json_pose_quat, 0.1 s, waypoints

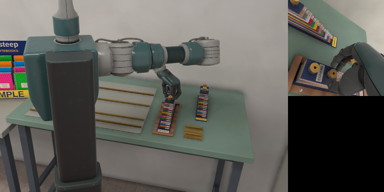R 333 -465 85, 0 0 -100, -64 -77 0, 25, tips 15 27 124, 23 67 125, 6 66 125, -10 40 66, -22 39 60. Base. Camera -854 7 768, 84 -24 -48, -25 -97 4
{"arm": {"position": [0.333, -0.465, 0.085], "rotation": [0.002, -0.941, 0.339, 0.001], "gripper": 0.025, "thumb": [0.015, 0.027, 0.124], "index": [0.023, 0.067, 0.125], "middle": [0.006, 0.066, 0.125], "ring": [-0.010, 0.040, 0.066], "little": [-0.022, 0.039, 0.060]}, "base": [0.000, 0.000, 0.000]}

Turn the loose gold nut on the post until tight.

{"arm": {"position": [0.333, -0.465, 0.083], "rotation": [0.001, -1.000, 0.020, 0.001], "ring": [-0.010, 0.041, 0.065], "little": [-0.021, 0.039, 0.059]}, "base": [0.000, -0.001, 0.000]}
